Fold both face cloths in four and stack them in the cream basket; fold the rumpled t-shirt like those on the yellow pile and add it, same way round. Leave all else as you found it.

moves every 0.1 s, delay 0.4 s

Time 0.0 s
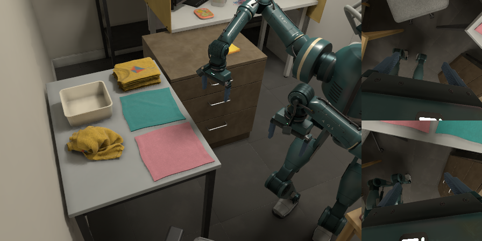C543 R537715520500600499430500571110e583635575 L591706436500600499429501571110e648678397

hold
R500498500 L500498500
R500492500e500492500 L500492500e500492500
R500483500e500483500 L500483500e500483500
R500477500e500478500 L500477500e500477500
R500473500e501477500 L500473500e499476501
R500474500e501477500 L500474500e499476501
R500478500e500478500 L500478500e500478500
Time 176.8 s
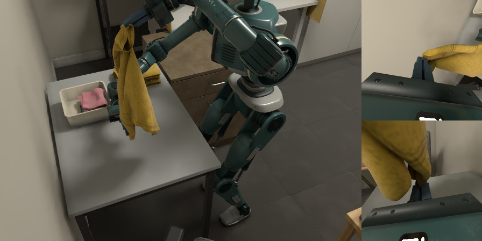C543 R451713464534524409407493463003e472692579 L461608461415543469539590516003e551607420

R489490527504500507500e494485526 L502503491
R489489527504501508500e494484526 L501503491501502500500
R489487527503502509500e496485526 L501503491
R488483526502502509500 L502503491501502499500
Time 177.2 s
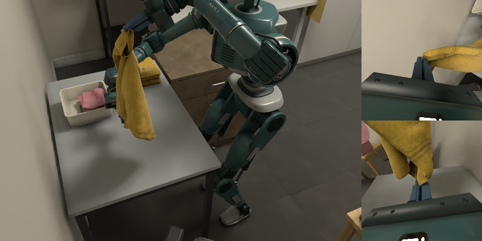C543 R446710477531533411408486463003e469688591 L461609456414543472540590516003e554610417

R489480525502501509500 L502502492
R489477525503501509500 L501503491501502500500
R490476524503502509500 L501503491501502500500
R490475523503502509500 L501503491501502500500
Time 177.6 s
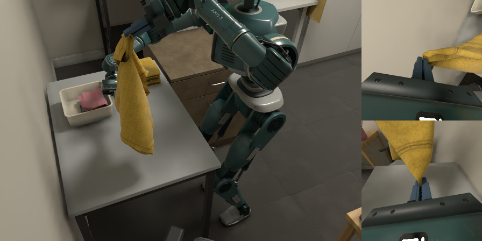C543 R441704489524541412410476464003e468682602 L462610452414544474541590517003e556613414

R491475522503502509500 L502503491501501500500
R491475520502502509500e501480518 L502503491501501500500
R491474519502502509500 L501503491501502500500
R492473520502502509500 L501503491501502500500
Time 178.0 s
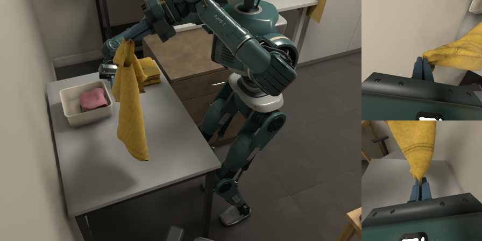C543 R437694499515548414413466465003e468674612 L463612449413545478542589517003e559616412

R492473519502503509500 L501503491501502500500
R492472519502503510500 L501502491
R492471518502503510500 L502503491501501500500
R493470516501503510500 L502503492501502500500
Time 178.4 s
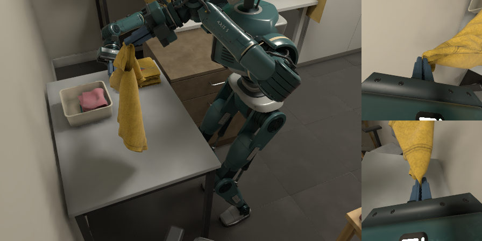C543 R433683508506553415417455467003e469667619 L463613445413545481543589517003e562619409

R494469514501503510500 L501503492501502500500
R495469512501503509500 L501503491501501499500
R495469510502504509500 L501503491501501499500
R496468507501504510500e501484504 L501502492501502500500
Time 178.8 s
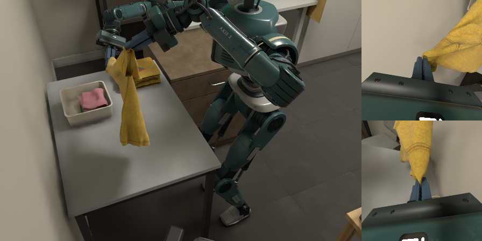C543 R430671516494555417423445469003e471661625 L464615441413546483543588518003e565622408

R498468504501504510500 L501502492
R499468503500504509500 L502503491501501500500
R499467503500504509500 L501503491501502500500
R499467502500504509500 L501503492501502500500
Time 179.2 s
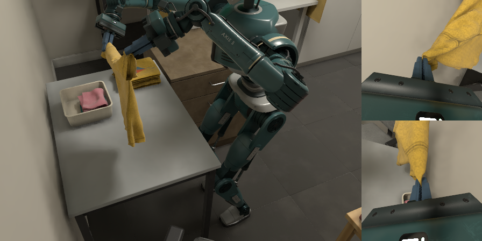C543 R428659521483555418429436471003e472656627 L464616438413547486544588518003e566623407

R499467502500505509500 L501502492
R499467502500505509500 L501503492501501500500
R499466502500504509500 L501503493501502500500e507501499
R499465501500504509500 L502503492501502500500
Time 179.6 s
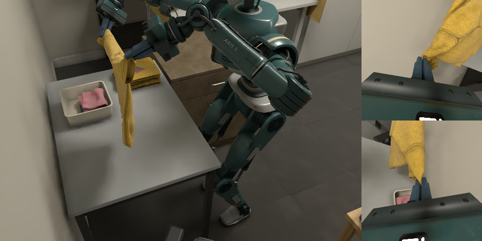C543 R427644523469552421438426475003e471649627 L464617434412547489545588518003e569627405

R499466501500504509500 L502502492
R499473500500504507500e499487496 L501502494501501500500
R500482500500503505500 L500501496
R500490500
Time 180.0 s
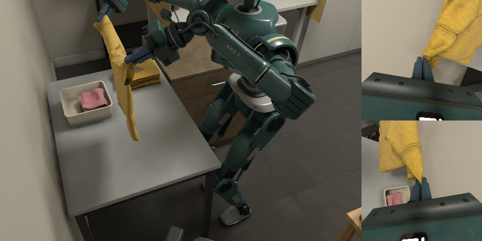C543 R427631524459548423446419478003e471645626 L465618431412547491545587518003e571627405

hold
hold
hold
hold
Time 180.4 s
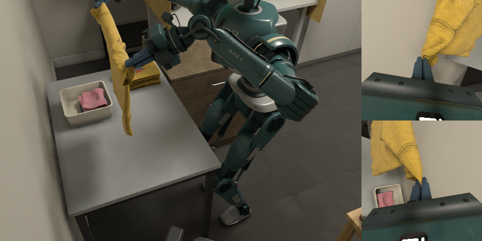C543 R427619524450544426453414481003e470640624 L465619428412547493546587519003e573629404

hold
hold
hold
hold
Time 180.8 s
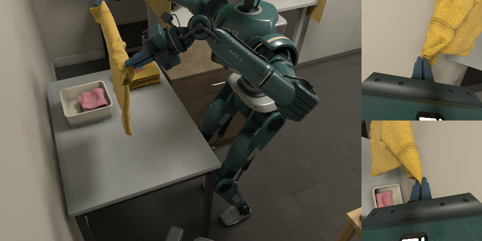C543 R427618524449544426454413481003e470640623 L465619428412547493546587519003e573629404

hold
hold
hold
hold
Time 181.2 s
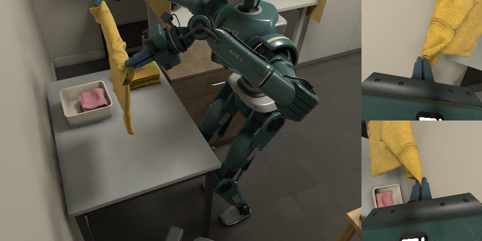C543 R427619524449544426454413481003e470640623 L465619428412547493546587519003e573629404

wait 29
R494507499 L495507498500500499500
R488516497 L488516496500500498500
R481525495501500499500 L481525495500500498500
R478529494501501498500 L479529494500499498500
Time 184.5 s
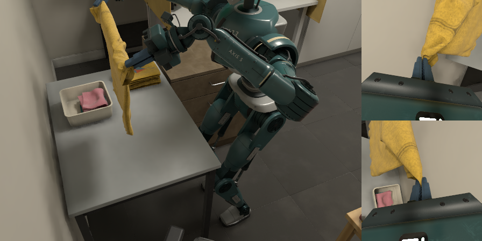C543 R427619524449544426454413481003e470640623 L465619428412547493546587519003e573629404

R479530494501501498500 L479530494501499498500
R481530495501501499500 L481529495
R483530496501501499500 L483529495500500498500
R485530496501501498500 L485529496500500498500
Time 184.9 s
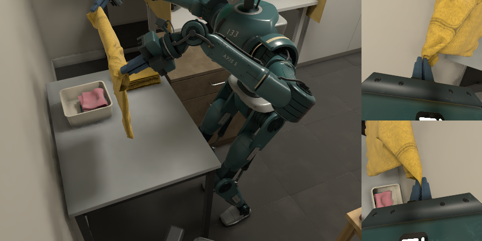C543 R421626522450545426453414480003e469644622 L459627427414550493548586519003e569631404

R488529497501500498500 L488528497501499498500e494504500
R490528498501501498500 L491528497501499498500
R493526499501501498500 L494526498500500498500
R496527499502501498500 L496527499501500497500
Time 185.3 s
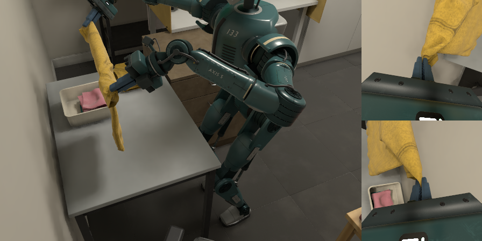C543 R413639520449547428450416480003e468649621 L451640425415553493550584520003e564634404

R499526500502501498500e501503502 L498526500501499497500
R501526500502502498500 L500526500501499496500
R501525501503502498500 L502526501500499496500
R502525501503502497500 L503525501500499496500e500504499
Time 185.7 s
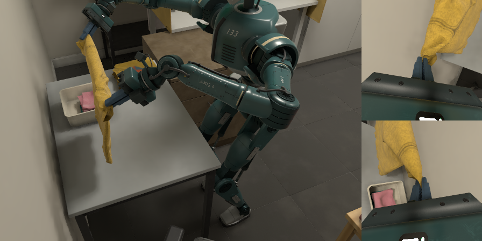C543 R409651519450550429447418479003e468653621 L448652424417555493553582521003e562637404

R502524501503502496500 L503524501501499496500e501502499
R503523502503501496500 L503522501501499496500
R505522502503501496500 L505523502501499495500
R507521503503501496500 L507521503502500494500
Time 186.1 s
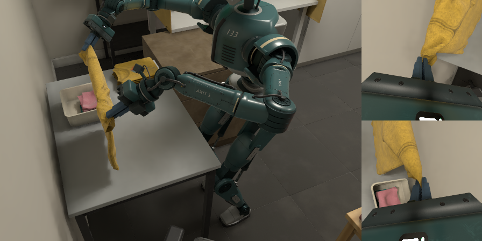C543 R409663519450554432444420477003e468655621 L448663424420560492557579522003e562640404

R511520505503501495500 L511519504502500494500
R515519507504501494500 L515519506502499494500
R519518508504501494500 L519519507502499494500
R520517509503501495500 L521518508502500494500
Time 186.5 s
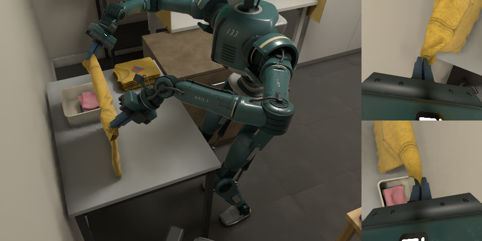C543 R410671520452559435440424476003e468656622 L449671424424564492561576524003e561641404

R522517510503501495500 L523518509502500493500
R523517510504501494500 L523517510502499493500
R524517510504501494500 L523516510502499494500
R523516509503501494500 L523515509502500494500
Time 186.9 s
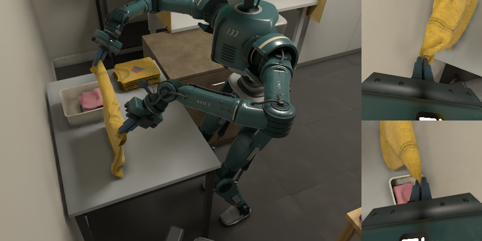C543 R416680522456566439433430473003e470657624 L455680427429570493567569527003e563643403

R522515509503500494500 L522515509502500493500e508500499
R521515509504500494500 L521515509502500493500e508498499
R521515509504500493500 L521514509503500493500
R522514509504500493500 L522514509503500492500
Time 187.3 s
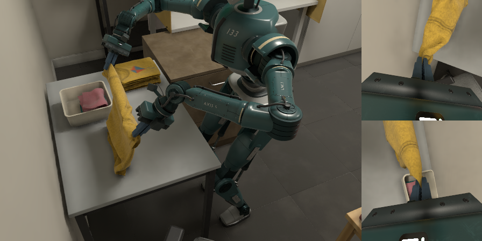C543 R426687526460572443428437471003e472658628 L465687431436577495573562529003e568644402

R522513509504501493500 L522514509503500492500
R522514510504501493500 L522514509502500493500
R522513510503500493500 L522513509502500493500
R522512509503500493500 L523512509503499492500
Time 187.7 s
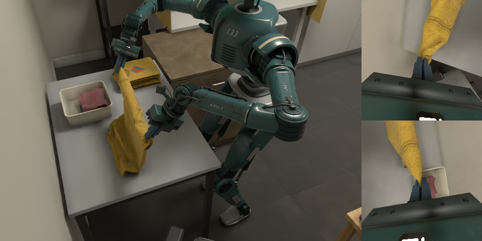C543 R435694530467578447422446468003e475659631 L474693434444583498578554531003e572644401

R522511509504500493500 L522511509503499492500
R523511510504500493500 L522511510503500493500
R523511510504500493500 L523511509502500493500
R522510510504500494500 L523510509502500492500
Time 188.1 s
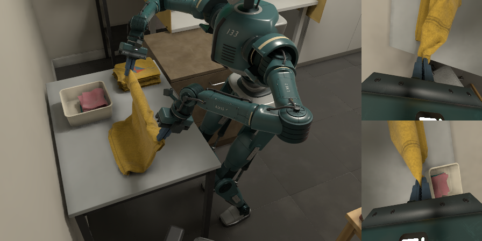C543 R445699534475584451417456466003e477660634 L484699438453588500583544533003e575646401

R521508509504500494500 L522508509503500492500
R522508509503500493500 L522508509503500493500
R522508509504501493500 L522508509502500493500
R522507509504500493500 L522507509502500493500
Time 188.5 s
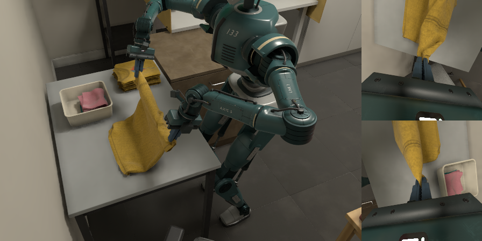C543 R456705538484589457413467464003e479660636 L495705442464593504588532535003e578647401

R522506509504500493500e502496503 L522507509503500492500
R522506510504500493500 L522507509503500492500
R522506509504500493500 L522506509503500492500e504498501
R522506509503500493500 L522505509502500493500
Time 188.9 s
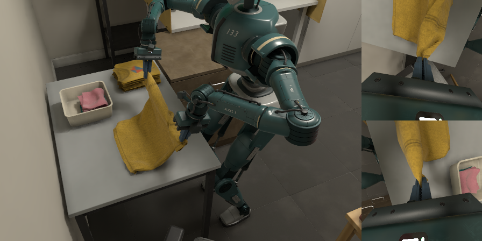C543 R464708542492592461410476464003e480660638 L503708446473596507590523536003e580648401

R522505510503500493500 L521504509502500493500
R521504510504500494500 L521504509502500493500
R517503507503500495500 L517503507502500494500
R511502504502500496500 L512503505502500496500
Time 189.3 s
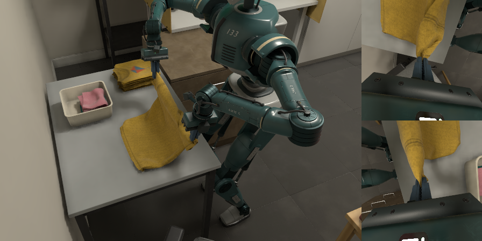C543 R475711546502594467408489463003e482659639 L514711450485598511592510537003e583648401

R506501502 L506501502
L502500501
hold
hold
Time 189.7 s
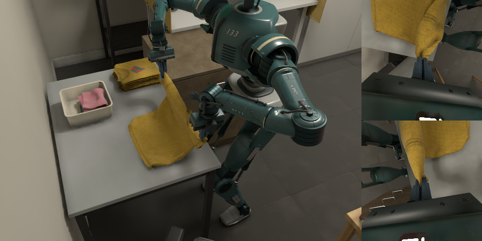C543 R482713549510595470407498462003e483659641 L521712453493599513593502537003e585648401

hold
hold
hold
hold
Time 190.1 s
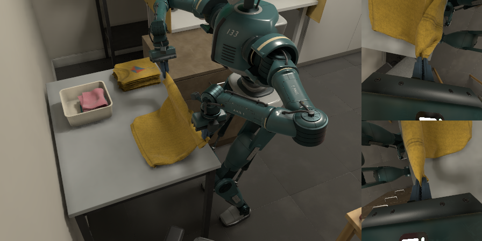C543 R484713550511595471407500462003e483659641 L523712454494599515593500537003e585649401

hold
hold
hold
R503503502501500500500 L503503501500500499500
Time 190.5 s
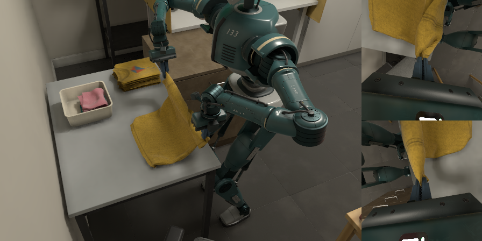C543 R484713550511595471407500462003e483659641 L523712454494599515593500537003e585649401

R507506503502500499500 L506507503500500498500
R510509504503500498500 L509510504500500497500
R512511505503500498500 L510512505500500497500
R512513505503500498500 L510514504500500497500
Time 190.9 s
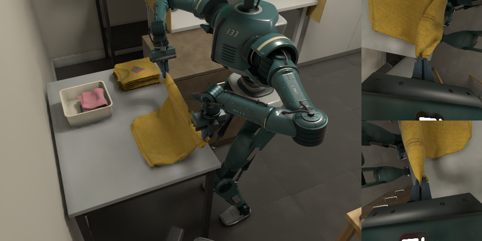C543 R484713550511595472407500462003e483660641 L523713454495599514593499537003e585649401

R510514505504500498500 L509515504500500497500
R509515504504500498500 L508516504500500497500
R508515503503500500500 L507515503
R507516503502500501500 L507516503499500499500
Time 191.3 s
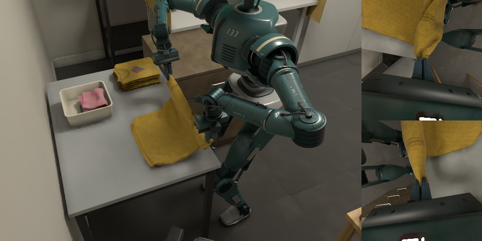C543 R488717551514596475407503463003e483661640 L527717456498599514593496537003e585650401

R507516503502500501500 L507517502498500500500
R505517503502500501500 L505517502
R504517502502500502500 L505517502499500500500
R503518501501500502500 L503518501498500501500e494504500
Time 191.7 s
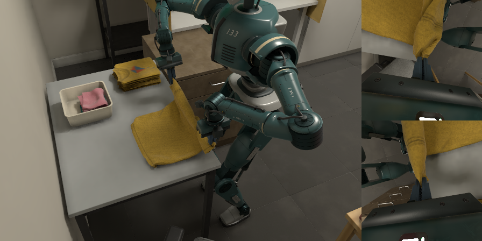C543 R492724553515597480407506463003e483663639 L530724457502599514593493537003e584652401

R501518501501500503500 L501518500498500502500e494503500
R500518501501499504500 L500517500498500502500
R500516500501499504500 L500517500498500502500
R500513500501500503500 L500514500498500502500
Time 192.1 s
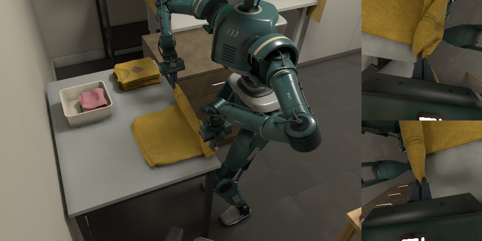C543 R494732554512598483407505463003e483668638 L533733458501599511593495537003e582654401

R500510500 L500509500
R500505500500500501500 L500504500
L500502500500500501500
R501500500
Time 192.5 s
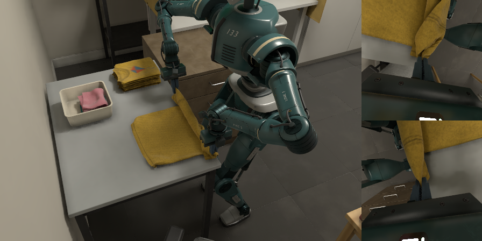C543 R494739554507598484407501462003e482671636 L533740458498600508593499537003e580657401

L501500500500500500500
hold
hold
hold
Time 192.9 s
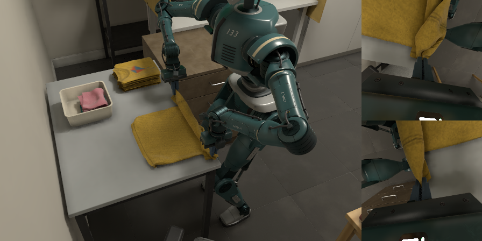C543 R494741554506599484407500462003e482672636 L533741458497600508593500537003e579657401

hold
R497500499 L497500499
R494500497 L493499498
R491501496 L490499497
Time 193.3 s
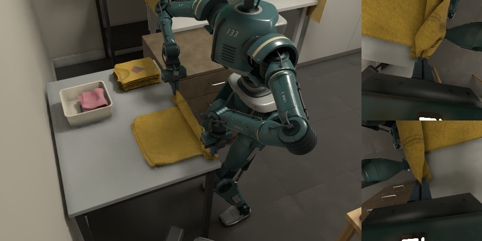C543 R494741554507599484407500462003e482672636 L533741458497600508593500537003e580657401

R490501496500500500504e496498497 L490500496
R492500497e496496497 L493500497
R496500498500501500512 L496500498
hold
R499500500
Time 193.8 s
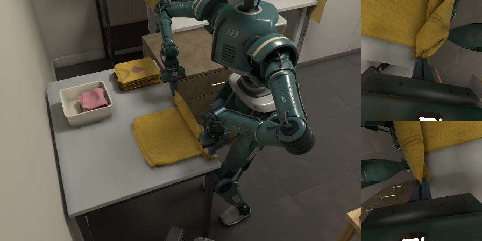C543 R491741553507599484407500463003e481672635 L530741457497600508593500537003e577657401

hold
hold
hold
hold
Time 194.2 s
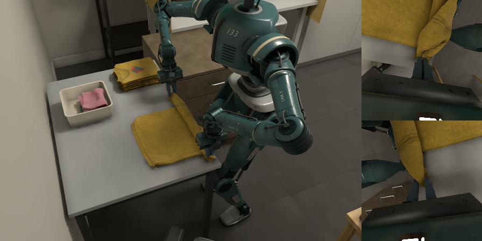C543 R490741552507599484407500463016e481671634 L528741456497600508593500537003e577657401

hold
hold
hold
hold
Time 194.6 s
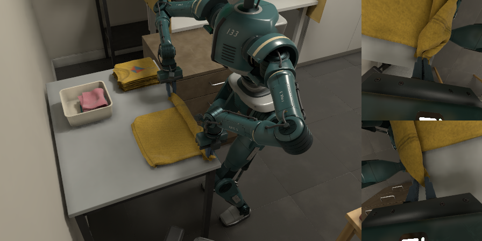C543 R490741552506599484407500463016e481671634 L528741456497600508593500537003e577657401

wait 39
R500500500500500500512
hold
hold
hold
R500500500500500500512
hold
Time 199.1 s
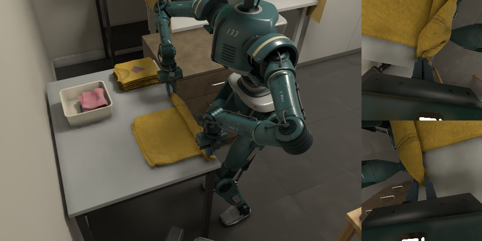C543 R490741552506599484407500463027e481671634 L528741456497600508593500537003e577657401

hold
R500499500
R499498499
R498491499501500501500
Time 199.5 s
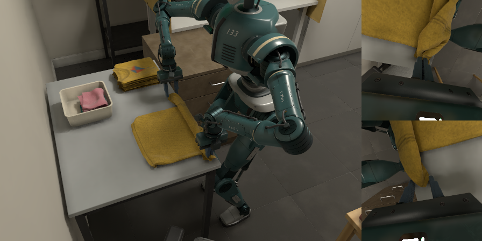C543 R490741552506599484407500463040e481671634 L528741456497600508593500537003e577657401

R498483498503500501503
R497473497504499501500
R495468496504499502504
R494474496504500502500
